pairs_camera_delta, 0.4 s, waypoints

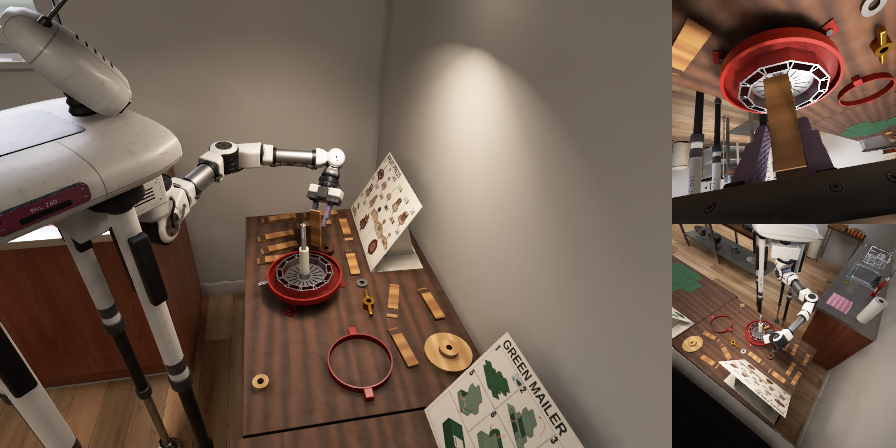R -60 -5 1341, -25 96 -14, 94 21 -28, 32. Base. Camera 1730, 2 -82 -57

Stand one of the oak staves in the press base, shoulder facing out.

position x=-7 y=+25 z=-6 rotation rx=-0.2 ry=+0.1 rz=+0.0 grip=-32 | base forward=+0 left=+0 turn_left=+0.0
